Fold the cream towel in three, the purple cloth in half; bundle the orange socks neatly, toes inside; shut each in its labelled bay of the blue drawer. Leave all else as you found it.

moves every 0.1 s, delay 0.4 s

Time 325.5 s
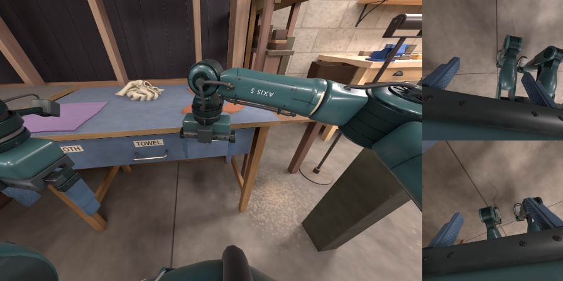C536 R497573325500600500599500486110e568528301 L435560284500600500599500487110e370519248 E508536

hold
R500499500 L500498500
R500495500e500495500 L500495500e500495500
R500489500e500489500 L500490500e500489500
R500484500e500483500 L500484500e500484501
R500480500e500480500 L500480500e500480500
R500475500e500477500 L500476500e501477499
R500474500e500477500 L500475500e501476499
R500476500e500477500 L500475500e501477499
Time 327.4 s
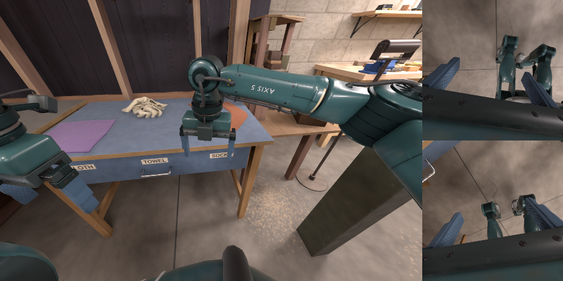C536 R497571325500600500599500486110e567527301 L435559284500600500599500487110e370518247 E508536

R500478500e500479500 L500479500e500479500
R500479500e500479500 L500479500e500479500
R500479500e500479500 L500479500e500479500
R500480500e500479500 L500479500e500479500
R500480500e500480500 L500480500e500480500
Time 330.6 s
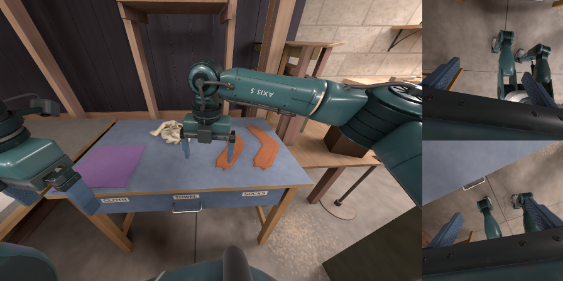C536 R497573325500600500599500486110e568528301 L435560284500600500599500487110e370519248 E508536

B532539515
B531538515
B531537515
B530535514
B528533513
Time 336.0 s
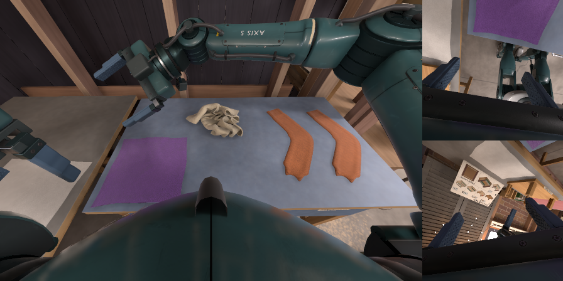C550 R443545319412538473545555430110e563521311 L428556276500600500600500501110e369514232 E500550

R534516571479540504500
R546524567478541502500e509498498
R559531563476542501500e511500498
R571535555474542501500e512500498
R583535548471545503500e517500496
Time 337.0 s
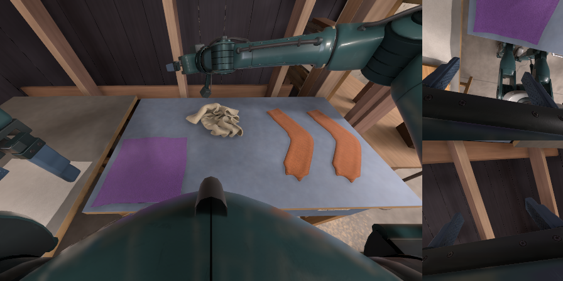C550 R484557386453543577412481457110e577521309 L428555276500600500600500501110e369514232 E500550

R570522474473540511500
R563517469475539511500
R553512466477536511500
R546507465479533511500
R538502467481530510500
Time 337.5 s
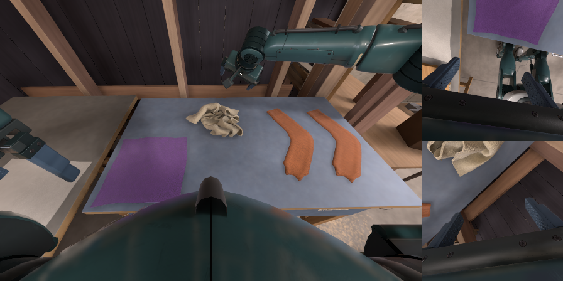C550 R530574385500580560420464549110e590523304 L428555276500600500600500501110e369514232 E500550

R530499470483527509500
R524497474486523507500
R520497478488518506500
R514496483491514504500
R509497488494510503500
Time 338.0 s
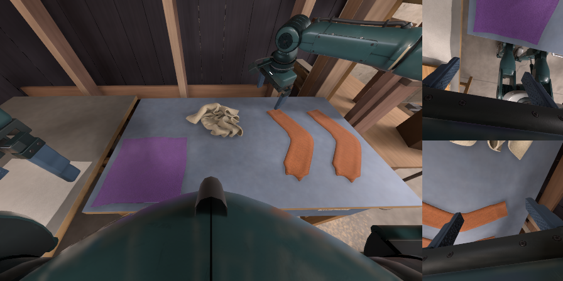C550 R555578369507597523467480592110e600525299 L428555276500600500600500501110e369514232 E500550

R505498493496505502500
hold
hold
hold
hold
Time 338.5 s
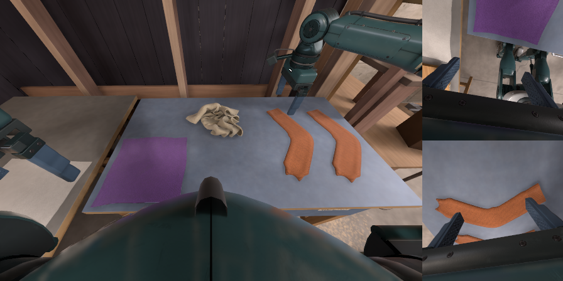C550 R565577357500600501500499600110e606526294 L428555276500600500600500501110e369514232 E500550

L502500501500499498500
L506500502500498496500
L510499504500498492500
L514498507500496489500e497507502
L517497509500494485500e498508500
L521495511499493482500e497510501
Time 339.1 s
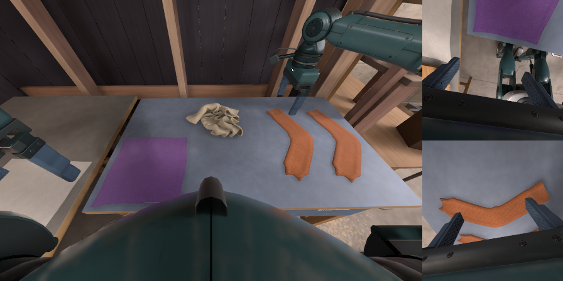C550 R565577357500600500500500600110e606526294 L428555277502600500600498501110e368514233 E500550

L524491514499492479500e496514504
L527487517498490476500e496515505
L528483521498489473500e496518506
L528478526497487470500e496521508
L525472530495485468500e496522508
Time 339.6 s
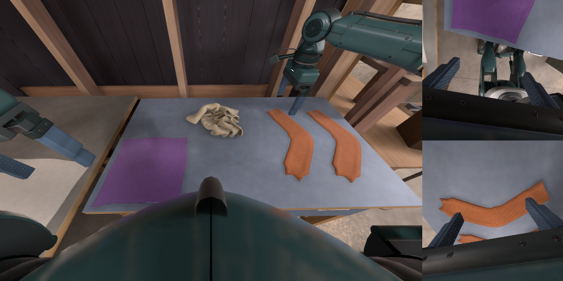C550 R565577357500600500500500600110e606526294 L438554281528596500595473511110e367520234 E500550

L521467535493484466500e496524509
L516462542492482463500e497525511
L509460548490480462500e498526512
L500459553488479461500e500527514
L492462558486479460500e500527515
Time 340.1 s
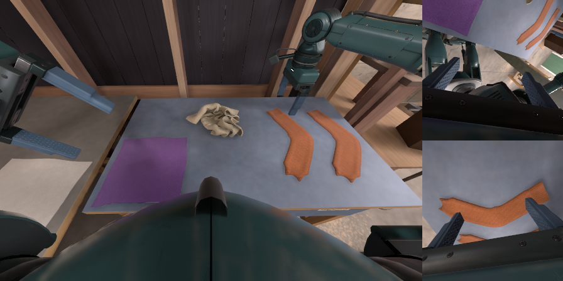C550 R565577357500600500500500600110e606526294 L452542295573568507563430534110e365530238 E500550

L485465561485479460500e502525516
L481470559485481462500e503522516
L479476555485482463500e504520516
L480483549485482465500e504519513
L482491543484483469500e505519513
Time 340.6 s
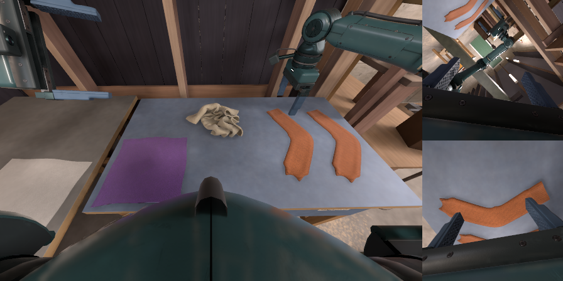C550 R565577357500600500500500600110e606526294 L452521322594509532487423562110e365544245 E500550

L484501539482484472500e506517514
L487513538479484475500
L491528535475485480500e507516514
L496541531471486483500
L503554526468489487500e509512517
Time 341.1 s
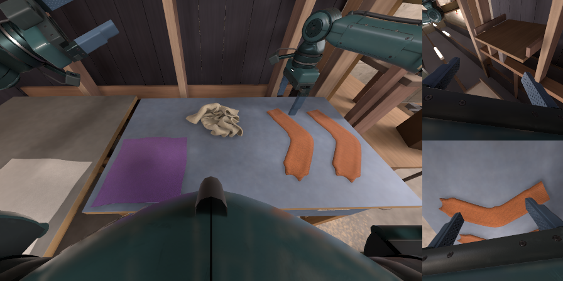C550 R565577357500600500500500600110e606526294 L442512350570468564428471564110e368554254 E500550

L508564520464491489500e510511518
L513571514460494489500e511507521
L516576512455494486500e512503526
L514570511454492483500e513496530
L511558509457489483500e513489531
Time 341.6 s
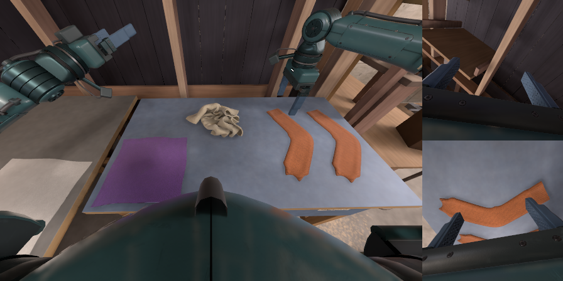C550 R565577357500600500500500600110e606526294 L439529366543486589414523546110e371561261 E500550

L506546505462487485500e512484528
L504539500464485488500e512481527
L502532496466484492500e512480525
L499526493469484495500e512477523
L496520490471483497500e511477519
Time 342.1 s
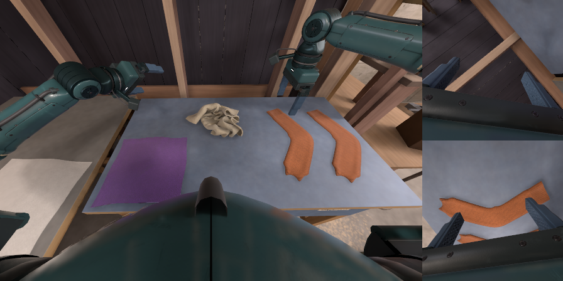C550 R565577357500600500500500600110e606526294 L446566373536545582424565497110e378561274 E500550

L493514488474482499500e511476517
L492508487476482500500e511477515
L490503488479482502500e510475513
L489499488481483503500e509476511
Re500500500 L488495488483484504500e509478509
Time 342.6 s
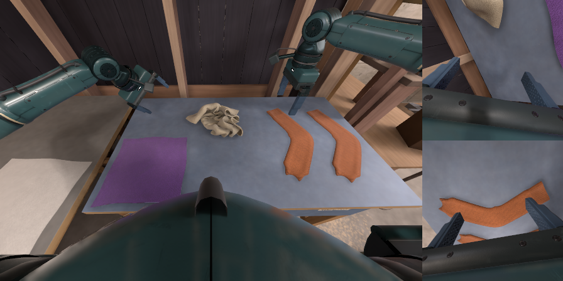C550 R565577357500600500500500600110e606526294 L447583370524585547448552433110e385547289 E500550

L488492489485484504500e508478506
L488492490488485504500e508481506
L489490491490487504500e506482503
L491490492491489503500e506485503
L492491494493491503500e505488502
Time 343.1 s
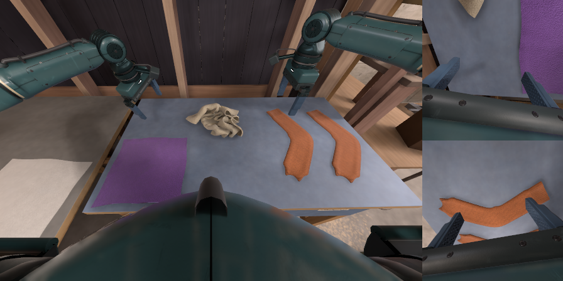C550 R565577357500600500500500600110e606526294 L441584363510598519473521406110e390535294 E500550

L493493495495492503500e504491502
L495494496496494502500e503492501
L497495497498496501500
L499498499499498501500
L499500500
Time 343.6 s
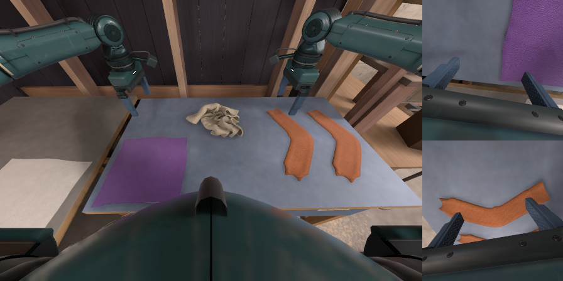C550 R565577357500600500500500600110e606526294 L436579359502600504493504400110e393528295 E500550

hold
hold
R488506517503511506460 L514506510501485498460
R476513533506521512460 L529512520502470496460
R471518541507524515460 L536516525502465496460e526503518
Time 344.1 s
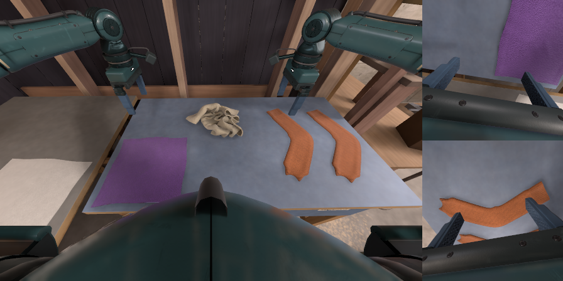C550 R565577357500600500500500600110e606526294 L435577358500600500499500400110e394526295 E500550

R471517541508524515460 L535516524503464496460
R471518540508524515460e485513511 L534519523504464496460
R471522540508524515463 L534523524503464495465
R471526541508524516500 L534526524503464495500
R472529541509525516500 L534529524503464496500
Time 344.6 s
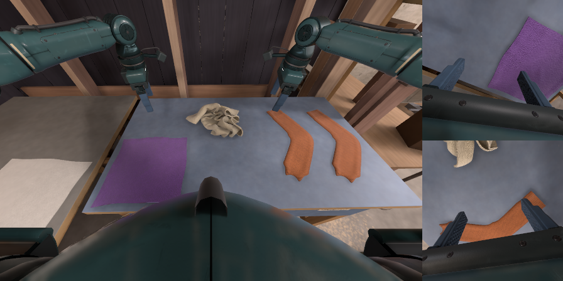C550 R555582370484598510529495596087e600532300 L446582366504600503540501408085e404528303 E500550

R472531541509525515500 L534531524503464496500
R473529538508522514500 L531530522503467496500e536516511
R483518524505514509500 L520519514502479497500e524509506
R494506509502506504500 L507506505501492499500e509503502
Le500500500
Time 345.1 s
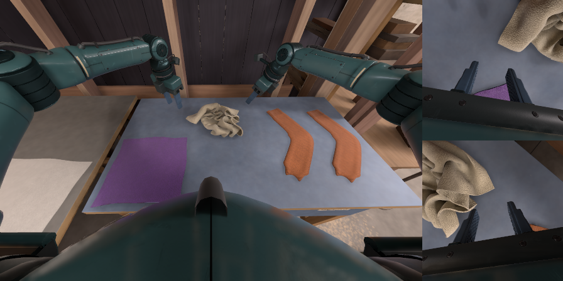C550 R541594390468589532566497575047e592540305 L463594378508599511585499448045e417534310 E500550

hold
hold
hold
R498519499 L498519500
R495537497 L496537499500501500500
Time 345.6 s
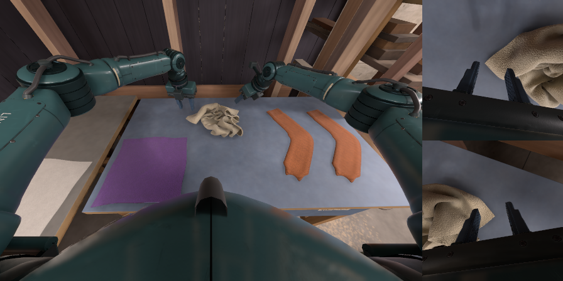C550 R534602400464582545581503559046e585547308 L472602384508598516597496478045e428538313 E500550

R496539498e493516499 L497539499
R498526499501501500460 L499526500501500500460
R497513498501501500460 L503513499501500500460
R495507495500500499460 L506505499500500500460
R496507495499500499467 L507503499
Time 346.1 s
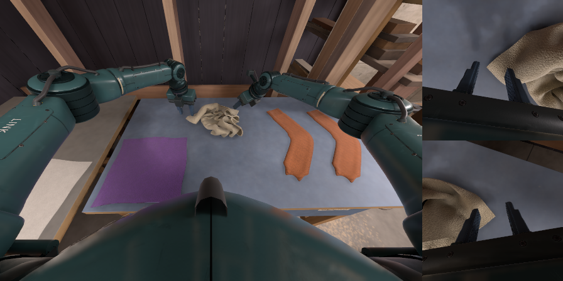C550 R533613400464582545581503559046e583552308 L471614384508598516597496477045e428545312 E500550

R496507496 L507503499
R497508496 L506503499
R497508496 L506503499
R497508496 L505503499
R498508497
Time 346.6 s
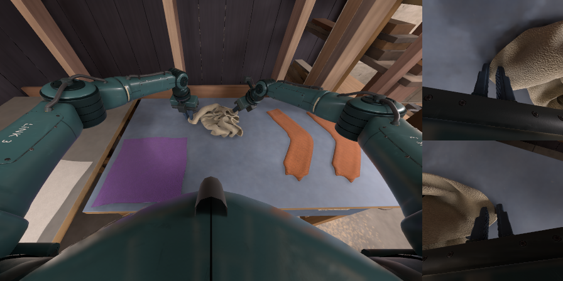C550 R530615399463581546581503559011e583553308 L473617384508598517597496477009e429547313 E500550

hold
hold
R502485496 L501480499e496484500
R504464494499498499500 L502460497500502500500
R508458492502492500500 L503457496505511497500
R510468488504485501500 L506469495509521494500
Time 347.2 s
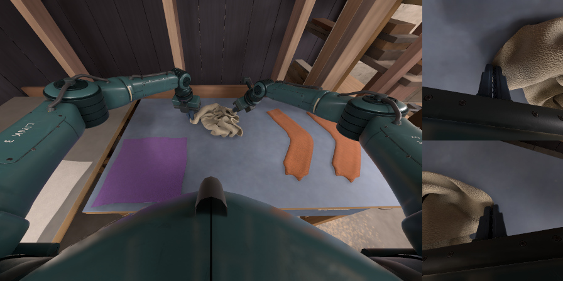C550 R529615398464581547581502558003e583553308 L475617383508598517597496477004e431547313 E500550

R513475486505481501500 L507477495511525493500
R516477483506480501500 L509478493512527492500
R517477481506480502500 L510477492512528492500e472498489
R517477481506480502500 L510477491512528492500e476500490
R518477481505479501500e519497486 L510477491512528492500e478502490
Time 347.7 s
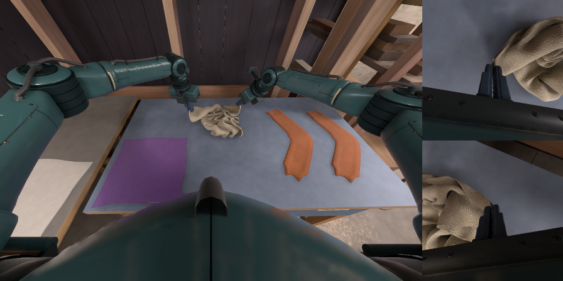C550 R532600393457579543571500570003e595547303 L477601381517596523590494457004e419538310 E500550

R517478481505480501500 L509477491512528492500
R517477482506480501500 L509477490512528492500
R518477481506479501500 L509477489513529492500
R516476482506480502500 L509476490513528492500
R515474484506481502500 L508473491513527493500
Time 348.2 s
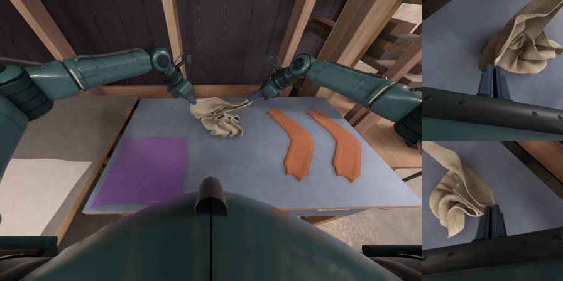C550 R542586383442574533541492591003e606545295 L482587377544585529556499417004e406538305 E500550

R513468488508484501500 L506467493514522495500
R511460491511488501500 L505461494515516496500e495491498
R506452495514492502500e509485492 L503452498516509498500
R503447500516496503500 L501447501516503500500
R501443503516498503500 L500444503516500500500
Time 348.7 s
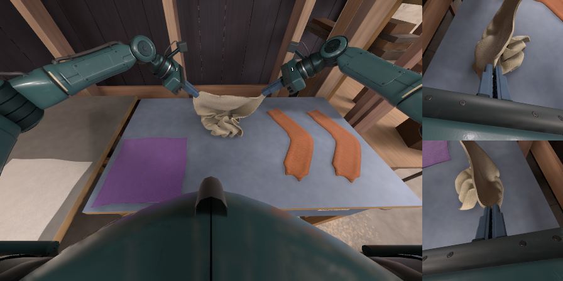C550 R551573373430569519507480598003e611544291 L487573371567571520511518402004e402542303 E500550

R500444504516498503500 L499444504516499500500
R500443504516498503500e501487497 L499444504516500500500
R500443504516498503500e500484499 L499443503516500500500e500477496
R500443503516498503500e498485501 L500443503516500500500e501476496
R499444503516498503500e496486502 L500443503516500500500
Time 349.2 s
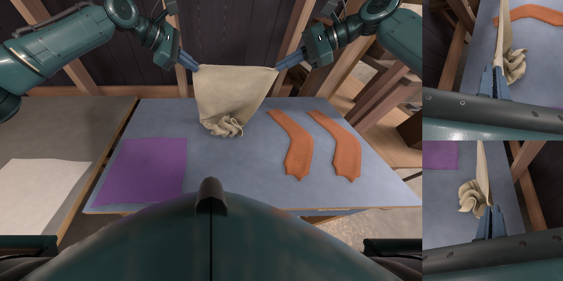C550 R553545372426560529498454589003e614537288 L488546371571563533501546411004e399532301 E500550

R500443504516498503500e494485503 L500443503517500500500
R500443503516498503500e492484505 L500444503516500500500
R500442503516498504500e491482505 L500441503517500500500
R500447502515498503500e490483505 L500447502515499500500
R500466501510499502500e493490504 L500467501510499500500
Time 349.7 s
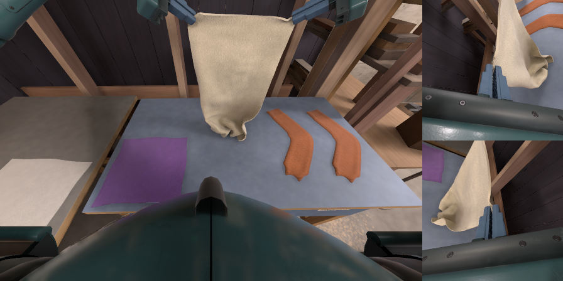C550 R553514373421545542498430571003e613528289 L488514373571550550500570428004e400520299 E500550

L500489501
R500500501
hold
hold
hold
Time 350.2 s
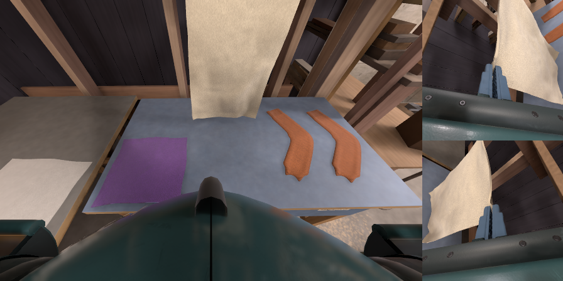C550 R553489374418531548499415553003e609522291 L488490373570537561500585447003e404512298 E500550

hold
hold
hold
hold
hold
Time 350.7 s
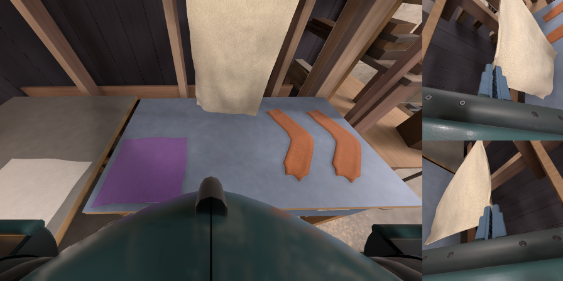C550 R553490374418531548500415553003e609522291 L488490373570537561501585447003e404513298 E500550

hold
hold
hold
R500501497 L499501496
R500510481497500500500 L499511480496500500500
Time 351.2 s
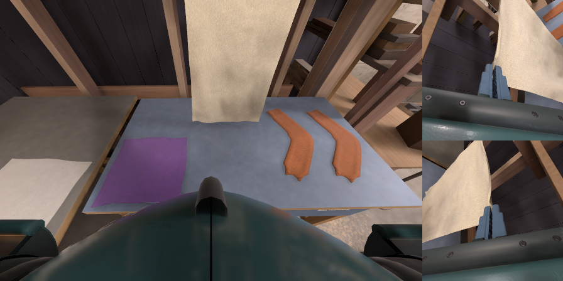C550 R553490374418531548500415553003e609522291 L488490373570537561501585447003e404513298 E500550

R501521463493500500500 L500521463493500500500
R501528454491500500500 L500527455491500500500
R501530455490500500500 L500529456490500500500e477506484
R500534457488500500500 L500533458488500500500e480506485
R500536458487499500500 L500535459487500500500e482508487
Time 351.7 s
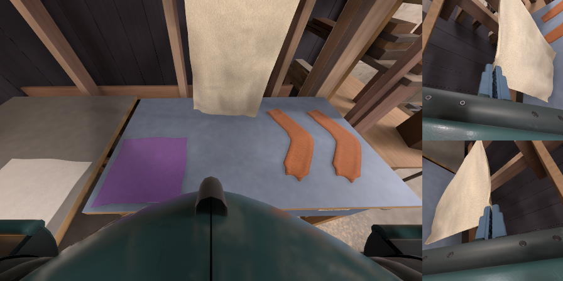C550 R553493369418532547500417556003e615526285 L488493368570540559501583444003e399514295 E500550

R500537461486499500500 L500538461487501500500e484510488
R501539462486499500500 L500540462487501500500
R501541462486500500500 L500540463487500500500
R501540462486500500500 L500539463487500501500
R500539463487499500500 L500539463487500501500
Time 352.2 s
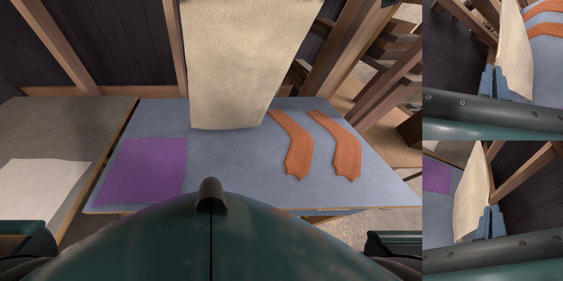C550 R553508348418540542500428569003e625532272 L488509347570549552502572430003e390517289 E500550

R500540463487499500500 L500539464486500500500
R501540464486500500500 L500539465486500500500e490509490
R501541464486500500500 L500541465486501500500e491509490
R500542466486499499500 L500541466486501500500
R500542467485499499500 L500542467486500500500
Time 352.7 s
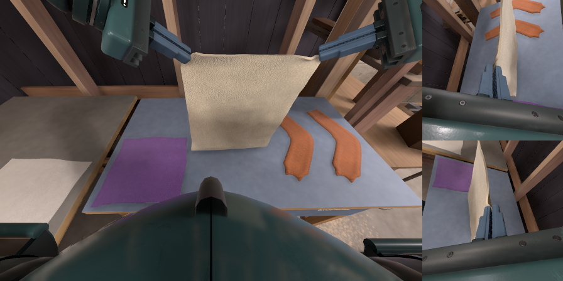C550 R553532326418549529500449586003e633538249 L488532325570561537501551414003e381525282 E500550

R500542468485500500500 L500543468485500500500
R501542468485500500500 L500542468485500500500
R501543469485500500500e499499483 L500543470485500500500
R500545473485500499500 L500544474485501500500
R500545487486500495500 L500544486486501500500
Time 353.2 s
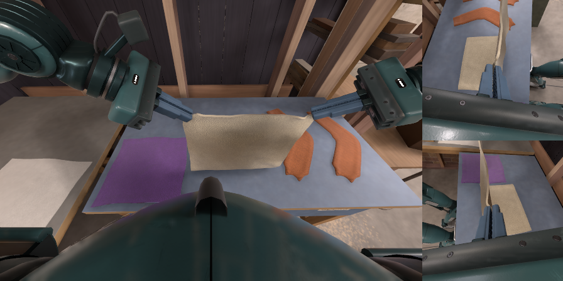C550 R554552309418555516500471596003e634537235 L488553308571567522501529404003e378530279 E500550

R501548500488499491500 L500546500488500500500e504519504
R501545517491499488500 L500544516490500500500e506516508
R501539525493500487500 L500538525493500501500
R501523519496500491500 L499523519496500501500
R501508507 L499508507
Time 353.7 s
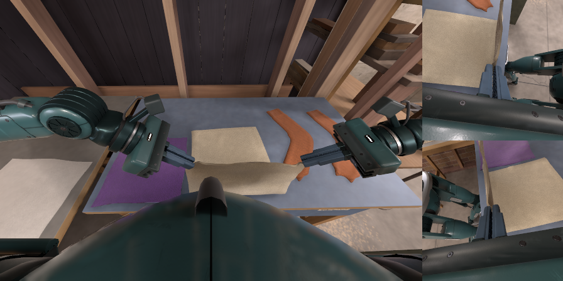C550 R554579296420560500500500600003e634537232 L489579295571570500500500400003e376543278 E500550

hold
R500499500
hold
hold
hold
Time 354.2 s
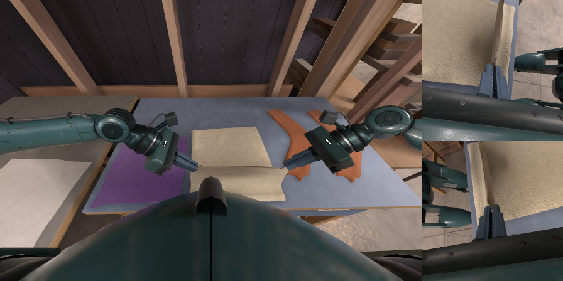C550 R554592303430571494499508600003e634542245 L488593302571570494501492400003e379547281 E500550

R499510509502500500500 L499509507502498500500
R498520519504500500500 L498519514504496500500
R498523523505499500500 L498523517504495500500
R498523523505499500500 L497523517505495500500
R498523522505500500500 L497523517505495500500
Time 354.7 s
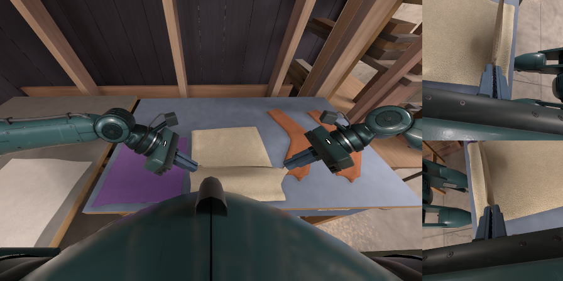C550 R553594305429571495500507600003e634542246 L488594303571571496502493400003e379547281 E500550

R497523522505500500500 L498523517505495500500
R497523523505500500500 L498523517505495501500
R498522521504500500528 L497521516505495501526
R499513513503500499500 L498512510
L499504503
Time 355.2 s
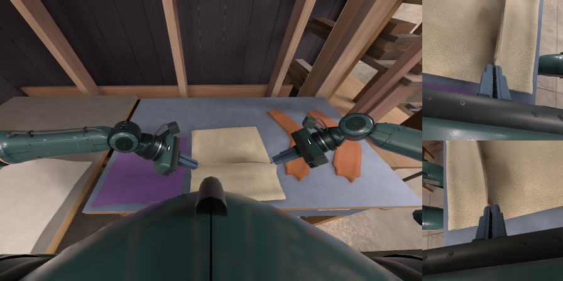C550 R552606317429570500498498600003e631548256 L487607312571570509510502401003e380553281 E500550

hold
R500500500500500500500
R500500500
R500499502 L500499503
R499497513 L499497514
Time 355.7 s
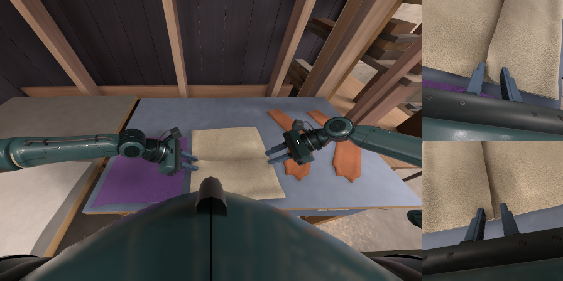C550 R551612323429571503498494600031e629551261 L486613317570570515514506401029e381555281 E500550

R498492525500500500510e493501519 L498493524500500500510e505492509
R497481527500500497500 L498481527499500503500
R497472525500499492500 L498472526499500507500
R497480534500499482500 L498480534497501518500
R496493547499499472500 L496494547495501528500
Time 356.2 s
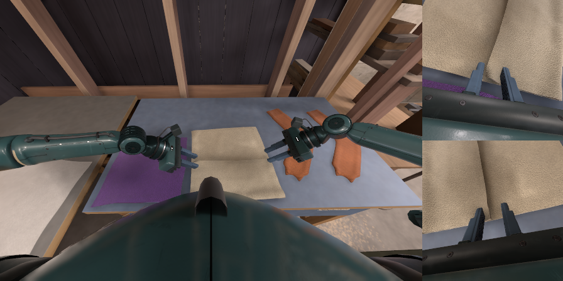C550 R551611327429571503498494600031e629552262 L486612321570570515515506401029e381555282 E500550

R496503555499499468500e455485563 L496502555494501532500e557475548
R496506555500499467500e446483560 L496506555494501532500e566477545
R496507550501499469500e441487553 L496507550495501530500
R496509545500499473500e439490544 L497509545496501527500
R497507535500499479500 L498507534497501520500
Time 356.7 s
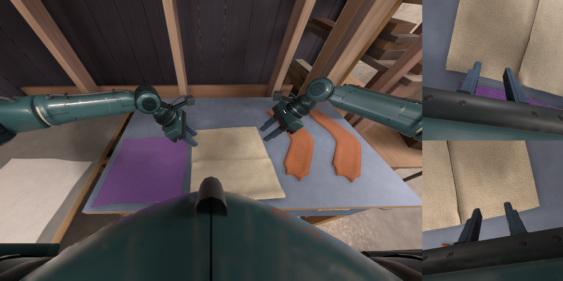C550 R549603346454589501495496600041e619548280 L485603340545589509512504401039e392545295 E500550

R499503517501499489500 L498504516498501510500
L499501505
hold
L500501500
hold
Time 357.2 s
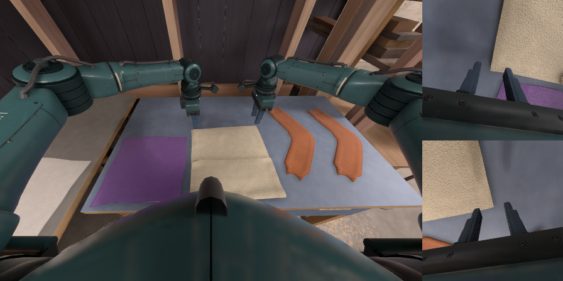C550 R546605369499600500492500600041e590541306 L483605363502600500509499400039e427538312 E500550

R500502500 L500501500
R498513498 L500513498
R495525495 L500526496
R496527495 L500527497
R498521497500501500460 L501521498500500500460
